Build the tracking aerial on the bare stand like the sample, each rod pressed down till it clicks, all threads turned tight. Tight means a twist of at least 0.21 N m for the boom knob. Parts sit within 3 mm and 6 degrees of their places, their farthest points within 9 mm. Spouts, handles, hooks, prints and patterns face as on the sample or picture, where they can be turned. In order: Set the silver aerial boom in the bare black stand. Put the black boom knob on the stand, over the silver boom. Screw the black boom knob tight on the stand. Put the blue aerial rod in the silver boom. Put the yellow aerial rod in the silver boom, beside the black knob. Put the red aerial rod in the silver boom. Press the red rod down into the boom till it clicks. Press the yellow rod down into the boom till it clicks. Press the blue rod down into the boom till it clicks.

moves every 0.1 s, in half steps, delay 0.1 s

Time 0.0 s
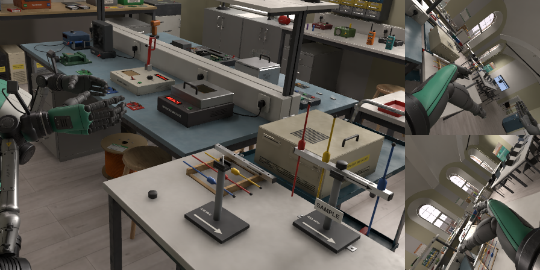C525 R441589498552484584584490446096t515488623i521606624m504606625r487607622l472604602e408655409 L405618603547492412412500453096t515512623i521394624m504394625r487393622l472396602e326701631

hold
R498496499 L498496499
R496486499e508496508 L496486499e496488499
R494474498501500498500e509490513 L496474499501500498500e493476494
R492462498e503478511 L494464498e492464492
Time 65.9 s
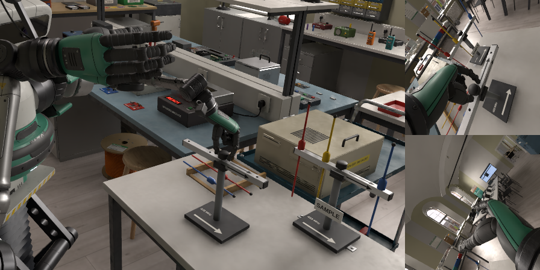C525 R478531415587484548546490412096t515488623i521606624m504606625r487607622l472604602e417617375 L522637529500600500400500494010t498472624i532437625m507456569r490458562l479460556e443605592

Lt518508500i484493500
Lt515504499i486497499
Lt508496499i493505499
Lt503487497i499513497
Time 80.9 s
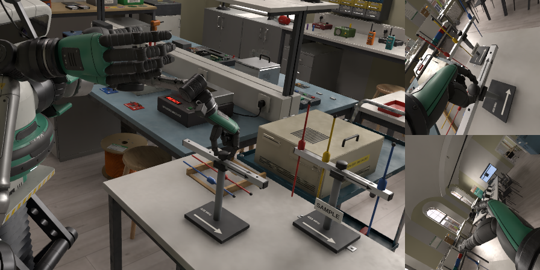C525 R478531415587484547546490412096t515488623i521606624m504606625r487607622l472604602e417617375 L522638528500600500400500494008t503471624i528440625m507456569r490458562l479460556e443605592

Lt496497500i504501500
Lt495500500i505498500
Lt496501499i504497499
Lt501504499i498494499
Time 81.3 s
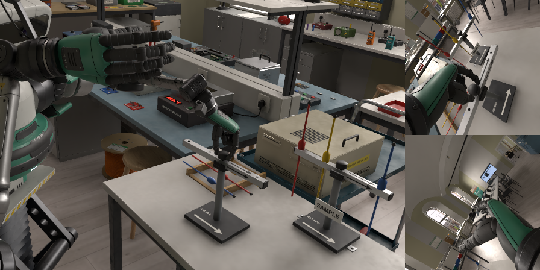C525 R478531415587484547546490412096t515488623i521606624m504606625r487607622l472604602e417617375 L522638529500600500400500494008t497471624i533439625m507456569r490458562l479460556e443605592

Lt510508500i490491500
Lt517508500i484492500
Lt516505500i485495500
Lt510498499i492503500
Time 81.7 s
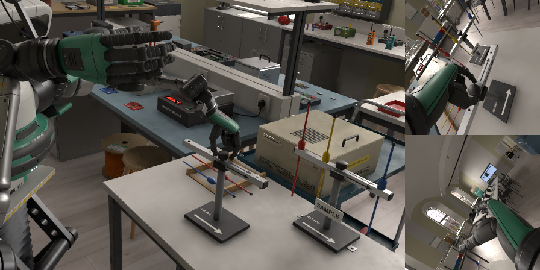C525 R478531415587484547546490412096t515488623i521606624m504606625r487607622l472604602e417617375 L522638529500600500400500494021t513479624i518430625m507456569r490458562l479460556e443605592

Lt504489498i498512498
Lt501482496i502518496
Lt497483497i503517496
Lt497484496
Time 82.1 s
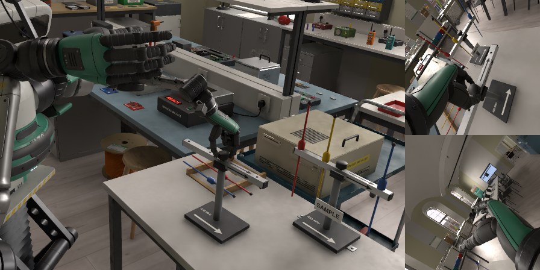C525 R478531415587484547546490412096t515488623i521606624m504606625r487607622l472604602e417617375 L522638529500600500400500494015t516475624i515434625m507456569r490458562l479460556e443605592

Lt497484496i504517495
Lt496483495i504517494
Lt496482496i505518494
Lt496480496
